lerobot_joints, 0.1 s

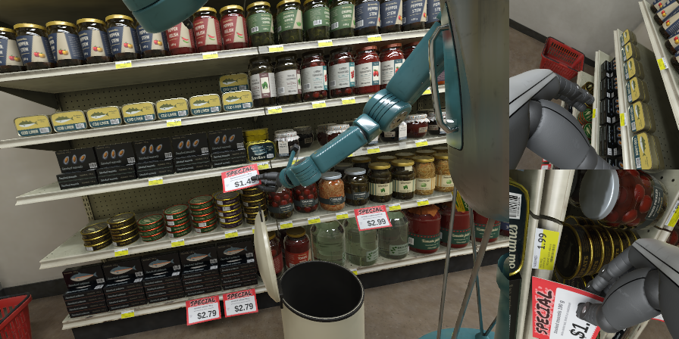R joints 53 10 -76 53 -37 -52 -116, 695 -125 637, 96 26 10, 24 -59 -77, 0, tips 15 39 124, 21 51 124, 5 52 124. L joints 93 23 -46 121 35 -110 154, 594 78 1112, 68 -66 -32, -52 -74 42, 96, tips 15 12 123, 21 -106 124, 4 -106 125. Torso joints 168. Camera 158 509 872, 63 -74 -23, -78 -62 -12
{"right_j1.pos": 53.1, "right_j2.pos": 10.0, "right_j3.pos": -75.8, "right_j4.pos": 53.5, "right_j5.pos": -36.7, "right_j6.pos": -51.9, "right_j7.pos": -115.8, "right_grip.pos": 0, "right_thumb_x.pos": 15.5, "right_thumb_y.pos": 38.7, "right_thumb_z.pos": 123.9, "right_index_x.pos": 20.7, "right_index_y.pos": 50.9, "right_index_z.pos": 124.5, "right_middle_x.pos": 4.5, "right_middle_y.pos": 52.1, "right_middle_z.pos": 124.2, "left_j1.pos": 93.1, "left_j2.pos": 23.1, "left_j3.pos": -45.5, "left_j4.pos": 120.5, "left_j5.pos": 35.0, "left_j6.pos": -110.1, "left_j7.pos": 154.4, "left_grip.pos": 100, "left_thumb_x.pos": 15.1, "left_thumb_y.pos": 11.9, "left_thumb_z.pos": 123.1, "left_index_x.pos": 21.2, "left_index_y.pos": -105.6, "left_index_z.pos": 124.3, "left_middle_x.pos": 4.1, "left_middle_y.pos": -106.1, "left_middle_z.pos": 125.3, "t1.pos": 168.4}

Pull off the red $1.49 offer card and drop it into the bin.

{"right_j1.pos": 51.4, "right_j2.pos": 12.2, "right_j3.pos": -75.8, "right_j4.pos": 60.3, "right_j5.pos": -36.4, "right_j6.pos": -55.9, "right_j7.pos": -117.9, "right_grip.pos": 0, "right_thumb_x.pos": 16.5, "right_thumb_y.pos": 46.7, "right_thumb_z.pos": 121.9, "right_index_x.pos": 20.7, "right_index_y.pos": 45.9, "right_index_z.pos": 122.5, "right_middle_x.pos": 4.8, "right_middle_y.pos": 50.3, "right_middle_z.pos": 123.6, "left_j1.pos": 93.1, "left_j2.pos": 23.1, "left_j3.pos": -45.6, "left_j4.pos": 120.5, "left_j5.pos": 35.0, "left_j6.pos": -110.1, "left_j7.pos": 154.4, "left_grip.pos": 100, "left_thumb_x.pos": 15.1, "left_thumb_y.pos": 11.9, "left_thumb_z.pos": 123.1, "left_index_x.pos": 21.2, "left_index_y.pos": -105.6, "left_index_z.pos": 124.3, "left_middle_x.pos": 4.1, "left_middle_y.pos": -106.1, "left_middle_z.pos": 125.3, "t1.pos": 168.4}
